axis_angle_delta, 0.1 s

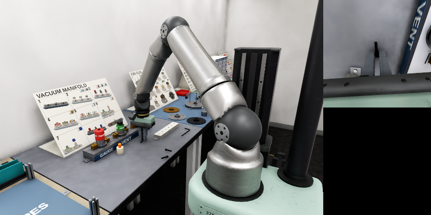R -194 -484 12, 0 0 -100, 18 -98 0, 9. Base. Camera 582 109 494, -81 -50 -31, -53 85 -1

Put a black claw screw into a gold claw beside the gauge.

position: 0.0 0.0 1.2; gripper: 0.0
base: 0.0 0.0 0.0
